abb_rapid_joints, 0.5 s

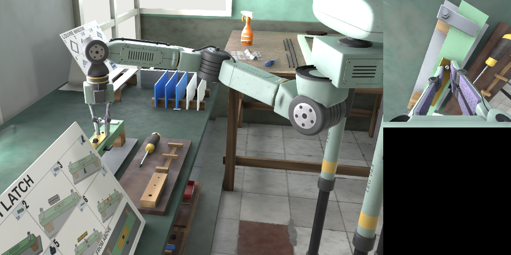R joints 52 98 -82 69 95 -100 -84, 821 -177 913, 0 0 -100, -98 -21 0, 15. Torso joints 618. Base. Camera 599 956 1419, -4 -91 -41, -100 4 1
MoveAbsJ [51.5,98.1,-82.1,69.2,95.0,-100.2,-83.7], vmax, fine, tool0;
g_MoveTo 14.7;
Set_torso [618.1];
Set_base [0.0,0.0,0.0];

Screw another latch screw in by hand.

MoveAbsJ [52.6,97.5,-81.3,70.4,94.2,-100.7,-148.3], vmax, fine, tool0;
Set_base [0.0,-0.1,0.0];
